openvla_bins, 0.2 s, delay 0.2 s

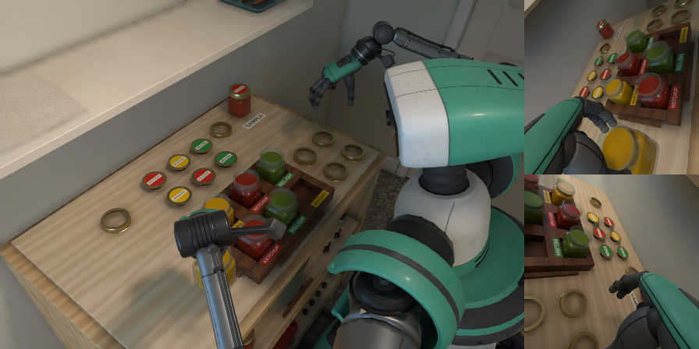R 199 -203 1132, -4 72 69, -99 8 -14, 89, tips 15 -6 125, 24 99 126, 6 99 126, -10 40 66, -22 39 59. L -87 146 736, -5 73 69, 14 68 -71, 58, tips 15 -9 124, 24 -82 126, 6 -81 125, -10 -41 57, -22 -41 52. Base. Camera 812, 4 -72 -69

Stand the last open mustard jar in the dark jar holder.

128 128 128 128 128 128 237 128 128 128 128 128 128 128 128 128 128 128 128 128 128 128 148 101 140 132 128 129 114 128 128 128 128 128 128 128 128 128 128 128 128 128 128 128 128 128 128
